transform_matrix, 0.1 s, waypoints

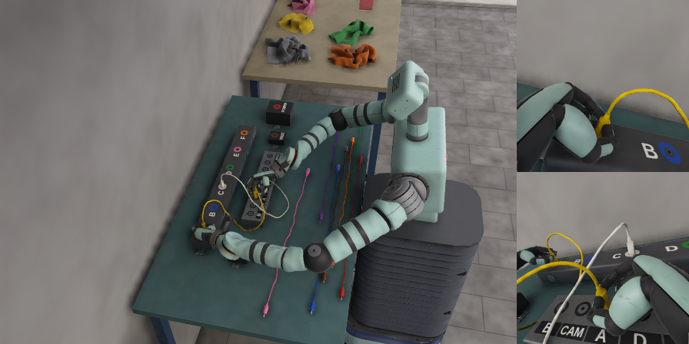R 580 89 916, 8 89 -46, 100 -8 1, 2, tips 15 29 89, 16 49 91, 5 38 52. L 720 269 925, 31 -84 -45, -94 -35 0, 2, tips 16 -28 89, 15 -48 91, 5 -38 52. Base. Camera 186 1324 2275, 21 -69 -69, -97 -24 -5
right matrix: 0.028 0.996 0.079 0.580 0.457 -0.083 0.886 0.089 0.889 0.011 -0.458 0.916; gripper: 0.002; thumb: 0.015 0.029 0.089; index: 0.016 0.049 0.091; middle: 0.005 0.038 0.052
left matrix: 0.152 -0.938 0.313 0.720 -0.423 -0.348 -0.837 0.269 0.893 -0.005 -0.449 0.925; gripper: 0.002; thumb: 0.016 -0.028 0.089; index: 0.015 -0.048 0.091; middle: 0.005 -0.038 0.052
base: 0.000 0.000 0.000

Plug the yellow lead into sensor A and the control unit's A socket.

right matrix: 0.032 0.997 0.077 0.581 0.464 -0.083 0.882 0.088 0.885 0.008 -0.465 0.908; gripper: 0.000; thumb: 0.017 0.044 0.081; index: 0.019 0.033 0.081; middle: 0.005 0.037 0.053
left matrix: 0.160 -0.938 0.307 0.720 -0.419 -0.346 -0.839 0.269 0.894 0.006 -0.449 0.918; gripper: 0.000; thumb: 0.018 -0.042 0.082; index: 0.018 -0.033 0.082
